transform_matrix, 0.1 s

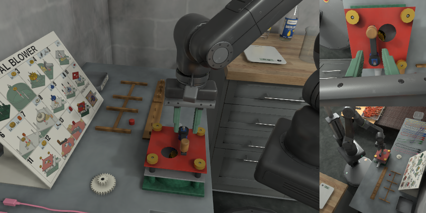R 343 240 149, 0 0 -100, 86 52 0, 34. Base. Camera 145 662 514, 46 -70 -55, -82 -57 3
matrix: -0.517 0.856 -0.001 0.343 0.856 0.517 -0.001 0.240 0.000 -0.001 -1.000 0.149; gripper: 0.034
base: 0.000 0.000 0.000

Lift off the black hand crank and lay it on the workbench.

matrix: -0.508 0.861 0.025 0.344 0.860 0.509 -0.037 0.241 -0.045 0.003 -0.999 0.133
